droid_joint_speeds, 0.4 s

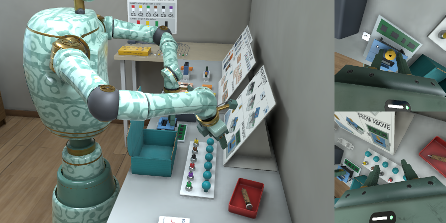R joints 80 64 -84 92 -100 62 -21, 548 -317 141, 33 40 -85, 49 -85 -21, 60. L joints 89 8 -107 94 -124 86 71, 403 -13 58, 0 0 -100, 13 -99 0, 37. Torso joints 364. Base. Camera 352 -1306 721, 2 90 -43, 100 -2 0

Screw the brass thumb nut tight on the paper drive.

[0.00, 0.00, 0.00, 0.00, 0.00, 0.00, 0.00, 0.46, -0.17, 0.06, 0.20, 0.01, -0.23, 0.20, 1.36, 0.67, 0.000, 0.000, 0.000, 0.000]
